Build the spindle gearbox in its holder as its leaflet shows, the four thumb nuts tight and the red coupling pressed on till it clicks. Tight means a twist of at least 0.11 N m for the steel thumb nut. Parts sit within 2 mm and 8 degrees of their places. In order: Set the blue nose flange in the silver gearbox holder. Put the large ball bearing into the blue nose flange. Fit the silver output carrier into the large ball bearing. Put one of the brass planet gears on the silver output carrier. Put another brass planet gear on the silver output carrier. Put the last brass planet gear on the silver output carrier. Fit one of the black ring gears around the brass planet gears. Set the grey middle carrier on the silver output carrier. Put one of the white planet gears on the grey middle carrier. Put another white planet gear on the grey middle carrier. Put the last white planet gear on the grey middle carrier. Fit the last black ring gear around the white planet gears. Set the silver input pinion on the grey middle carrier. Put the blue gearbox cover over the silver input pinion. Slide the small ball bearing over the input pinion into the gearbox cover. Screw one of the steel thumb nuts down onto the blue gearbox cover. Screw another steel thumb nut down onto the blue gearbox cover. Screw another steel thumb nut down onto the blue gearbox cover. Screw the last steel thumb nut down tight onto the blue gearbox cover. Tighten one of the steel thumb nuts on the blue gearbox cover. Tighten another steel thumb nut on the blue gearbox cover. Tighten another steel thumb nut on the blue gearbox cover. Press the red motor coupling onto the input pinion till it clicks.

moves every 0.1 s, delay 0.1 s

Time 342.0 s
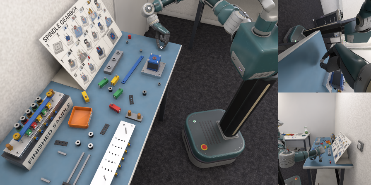C552 R534722509490582443599500483004t516532624i516559626m507544568r490542560l478540555e586662565

R501502501483500503500
R501501501485501503500
R501502501487500503500
R501502501488500502500
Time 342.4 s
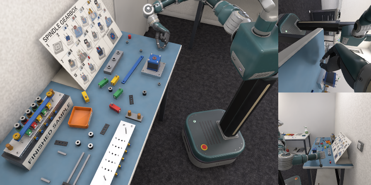C552 R534722509487565426599500483004t516532624i516559626m507544568r490542560l478540555e590665567

R501503501490500502500
R501504500492501502500
R502505500494500501500
R502506499
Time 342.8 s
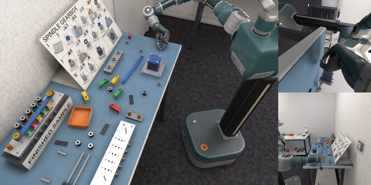C552 R534723509485555418598500483004t516532624i516559626m507544568r490542560l478540555e590667567

R501506499
R501505499
hold
hold
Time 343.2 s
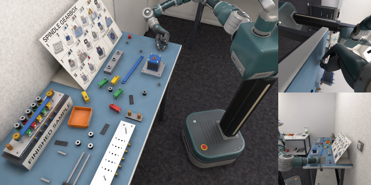C552 R534726509486553416599500483004t516532624i516559626m507544568r490542560l478540555e589667567

R501500499
hold
hold
hold
R501500499
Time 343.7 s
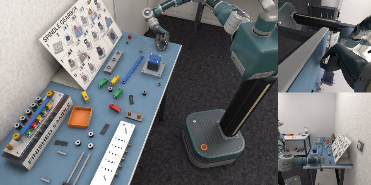C552 R534726509486553416599500483004t516532624i516559626m507544568r490542560l478540555e589667567

R501501499
hold
hold
hold
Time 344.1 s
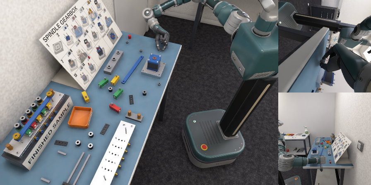C552 R534726509486553416599500483004t516532624i516559626m507544568r490542560l478540555e589667567

Rt501502499i500498499
Rt501500500i500499500
Rt500499500i500501500
Rt500498500i500502500
Rt500498500i500503500
Rt500497500i500503500
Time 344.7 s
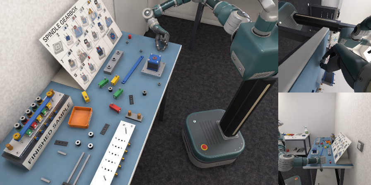C552 R534726509486553417599500483006t516531624i516560626m507544568r490542560l478540555e589667567

Rt500496500i500507500m500500502r500500502l500500502
Ri499505500r500498503l501499502
Rt499498500m499500502r500498503l501499503
Ri499501500m499500502r500499503
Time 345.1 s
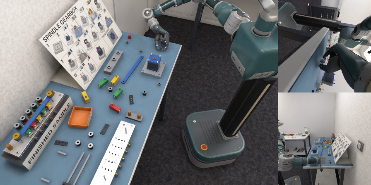C552 R534726509486553417599500483014t516527624i516566626m507544569r490541562l478540556e589667567

Rm500500502l500500502
Rm500500502r500500502
Rm500500502l500500501
Rm500500502
hold
R501498500m500500501
R501494500
R502490499
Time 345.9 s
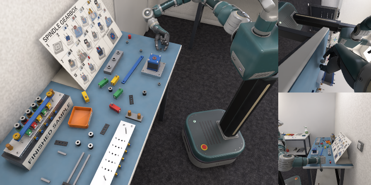C552 R534726509486553417599500483015t515526624i515567626m506544574r490540566l478539559e589667567

R502487498502500500500
R501486499505500500500
R500486498510499499500
R501489497514498497500
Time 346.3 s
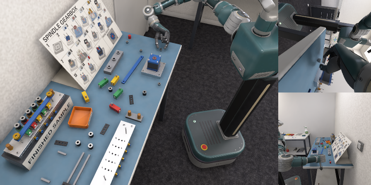C552 R534722509486556418599500483015t515526624i515567626m506544574r490540566l478539559e591667568

R501490496520498496500
R501491495524498496500
R501492495526497497500e484485491
R501493495527497497500e482482489
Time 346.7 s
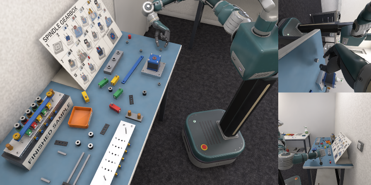C552 R534719509490575435599500485015t515526624i515567626m506544574r490540566l478539559e588664566

R500493495527497497500
R500493495527498496500
R501494495525498497500
R501495495522498498500
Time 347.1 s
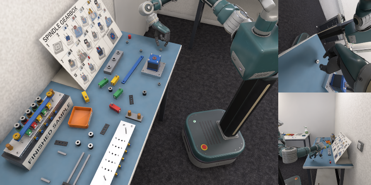C552 R534717509496594466599500489015t515526624i515567626m506544574r490540566l478539559e581657561

R502496496518498498500
R501497497515498498500
R501497498512499499500
R501498498509499500500
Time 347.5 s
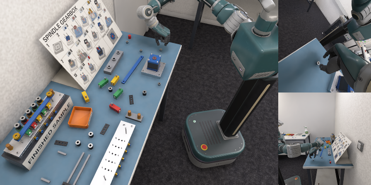C552 R534715508499600492600500491015t515526624i515567626m506544574r490540566l478539559e574652556

R502498498505500500500
hold
hold
hold
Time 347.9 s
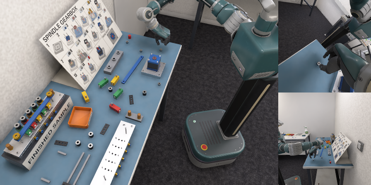C552 R534715508500600500600500492015t515526624i515567626m506544574r490540566l478539559e572650554

Rt500499500i500502500m500500501
Rt500491502i500511502m499501512
Rt500478502i503524502m498511533
Rt500469499i506531499m498539546
Rt500472497i506524497m499558536
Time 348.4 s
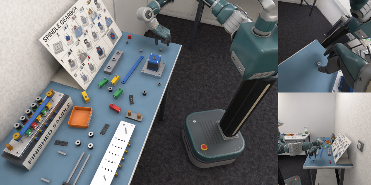C552 R534715508500600500600500492042t515511627i517586628m505549599r490540566l478539559e572650554

Ri506514497m502545515
Rm502526502
hold
hold
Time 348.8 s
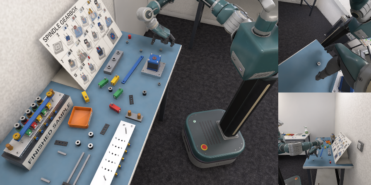C552 R534715508500600500600500492096t515488623i524606624m506604626r490540566l478539559e572650554

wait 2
R501500499500495500500t500507501i500493501m500497499e497496496
R501500499500489500500t500513501i500488501m500492499
R501499499500482500500t500515501i500486501m500488500
R501499499500477500500t500512500i500488500m500487500
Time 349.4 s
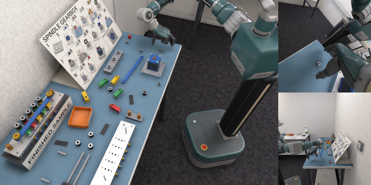C552 R534715508500600500600500498090t515495624i524598625m506602625r490540566l478539559e571649552

R501499499500472500500t500512500i500488500m500487500
R501500499500468501500t500514500i500489500m500488500
R502500500500466501500t500513500i500488500m500488500e495494493
R502500500500465500500t500511500i500488500m500488500
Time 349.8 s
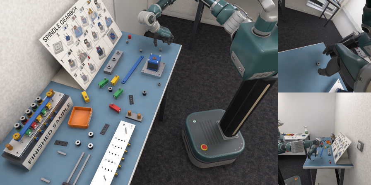C552 R534715508500600500594500535057t515512624i524582626m506585625r490540566l478539559e568648550

R501499499500465500500t500509500i500488500m500488500
R501499499500465500500t500507500i500494500m500490500
R501499499500465501500t500503500i500496500m500496500
R502499500500465501500t500499500
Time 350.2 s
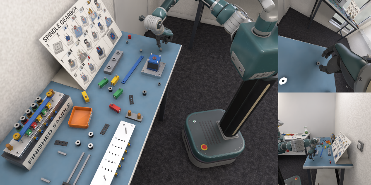C552 R534715508500600500567500574030t515524625i524568626m506570625r490540566l478539559e567647548

R502500499500465500500t501504499i500496499m500498499r500501499l501500499e506497505
R501500499500465500500t500502500i500499500m500498500r500501500l501500500
R501500498500466500500t500503500i500499500m500499500
R501501499499468501500t500506499i499498500m500498500r500500498l500501499
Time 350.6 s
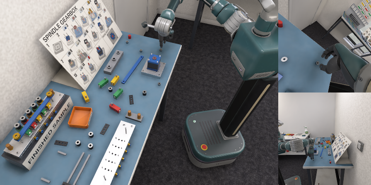C552 R534715508500600500524500597024t515527624i524565625m506567625r490541565l479539559e569646550

R502502499499471501500t500499500i500501500m500499500r500499500l500500501
R502502499500475500500l500500501e512502511
R501501499500480500500r500500501
R501501499500484500500
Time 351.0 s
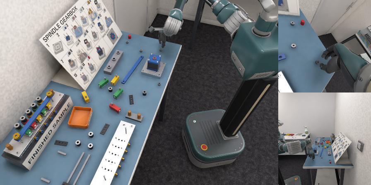C552 R534715508500600500483500599023t515528624i524566625m506566625r490540565l479539559e574647554

R501503499500489500500
R501503499500493501500
hold
R502500499500498500500
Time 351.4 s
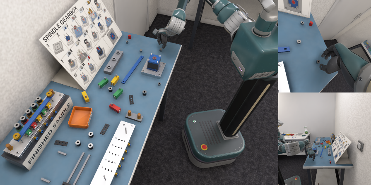C552 R534716508500600500467500594025t515527624i524566625m506566625r490540566l479539560e576648556

hold
hold
hold
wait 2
R498506498
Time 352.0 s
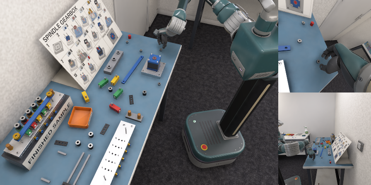C552 R534717508500600500465500594025t515527624i524566625m506566625r490540566l479539560e577648557

R496512496
R496517497
R499516498
R502513499
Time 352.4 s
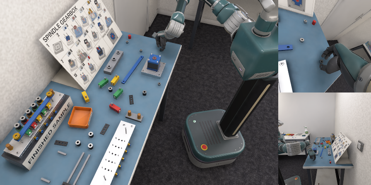C552 R533722507501600500465500594025t515527624i524566625m506566625r490540566l479539560e574649555

R502508499
R501504499
hold
hold
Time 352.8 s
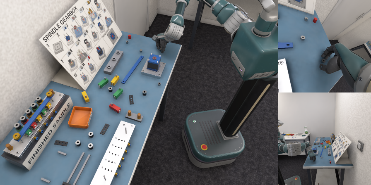C552 R533725507500600500465500594025t515527624i524566625m506566625r490540566l479539560e573651555

Rt500503500i500497500m500498500
Rt500509500i500495500m500493500
Rt500508500i500495500m500491500
Rt500504500i500495500m500496500
Rt500504500i500495500m500496500
